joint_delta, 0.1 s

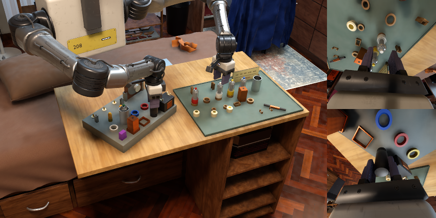R joints 87 -9 -110 103 82 -72 -136, 308 147 895, 1 0 -100, -94 34 -1, 33. L joints 63 93 -87 119 79 -68 -59, 328 494 901, 0 0 -100, -100 -5 0, 40. Torso joints 346. Base. Camera 1344 -492 1829, -65 43 -62, 54 84 1

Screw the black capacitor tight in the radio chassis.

R498499502500499497536467 L500501500500500500500500 B500500500
